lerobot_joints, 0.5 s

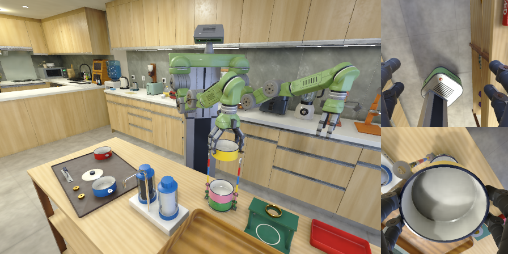R joints -13 44 59 14 108 162 23, 628 -68 301, 0 0 -100, -13 99 0, 98, tips 18 -57 147, 18 56 147, -18 56 147, -18 -57 147. L joints 24 52 62 2 114 155 -143, 599 428 334, 0 0 -100, 60 -80 0, 115, tips 19 66 147, 18 -65 147, -18 -65 147, -18 65 147. Torso joints 707. Base. Camera 1241 -318 642, -92 15 -37, 16 99 1
{"right_j1.pos": -13.2, "right_j2.pos": 43.9, "right_j3.pos": 59.2, "right_j4.pos": 14.5, "right_j5.pos": 107.9, "right_j6.pos": 161.8, "right_j7.pos": 23.5, "right_grip.pos": 78, "right_thumb_x.pos": 18.3, "right_thumb_y.pos": -57.4, "right_thumb_z.pos": 147.3, "right_index_x.pos": 18.4, "right_index_y.pos": 56.4, "right_index_z.pos": 147.0, "right_middle_x.pos": -18.4, "right_middle_y.pos": 56.2, "right_middle_z.pos": 147.2, "right_ring_x.pos": -18.4, "right_ring_y.pos": -57.2, "right_ring_z.pos": 147.4, "left_j1.pos": 24.1, "left_j2.pos": 51.9, "left_j3.pos": 61.8, "left_j4.pos": 1.8, "left_j5.pos": 114.4, "left_j6.pos": 154.6, "left_j7.pos": -143.2, "left_grip.pos": 91, "left_thumb_x.pos": 18.7, "left_thumb_y.pos": 65.6, "left_thumb_z.pos": 146.9, "left_index_x.pos": 18.4, "left_index_y.pos": -65.4, "left_index_z.pos": 147.1, "left_middle_x.pos": -18.4, "left_middle_y.pos": -65.5, "left_middle_z.pos": 147.1, "left_ring_x.pos": -18.4, "left_ring_y.pos": 65.3, "left_ring_z.pos": 146.5, "t1.pos": 706.7, "forward.pos": 0.0, "left.pos": 0.0, "turn_left.pos": 0.0}

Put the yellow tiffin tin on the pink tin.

{"right_j1.pos": -13.2, "right_j2.pos": 39.2, "right_j3.pos": 59.4, "right_j4.pos": 16.8, "right_j5.pos": 114.4, "right_j6.pos": 154.5, "right_j7.pos": 30.1, "right_grip.pos": 66, "right_thumb_x.pos": 18.2, "right_thumb_y.pos": -44.3, "right_thumb_z.pos": 148.0, "right_index_x.pos": 18.4, "right_index_y.pos": 36.8, "right_index_z.pos": 147.7, "right_middle_x.pos": -18.4, "right_middle_y.pos": 36.7, "right_middle_z.pos": 147.8, "right_ring_x.pos": -18.4, "right_ring_y.pos": -38.1, "right_ring_z.pos": 148.3, "left_j1.pos": 24.1, "left_j2.pos": 51.8, "left_j3.pos": 61.9, "left_j4.pos": 1.8, "left_j5.pos": 114.4, "left_j6.pos": 154.6, "left_j7.pos": -143.2, "left_grip.pos": 91, "left_thumb_x.pos": 18.7, "left_thumb_y.pos": 65.6, "left_thumb_z.pos": 147.0, "left_index_x.pos": 18.4, "left_index_y.pos": -65.2, "left_index_z.pos": 147.1, "left_middle_x.pos": -18.4, "left_middle_y.pos": -65.3, "left_middle_z.pos": 147.1, "left_ring_x.pos": -18.4, "left_ring_y.pos": 65.4, "left_ring_z.pos": 146.4, "t1.pos": 707.0, "forward.pos": 0.0, "left.pos": -0.1, "turn_left.pos": 0.0}
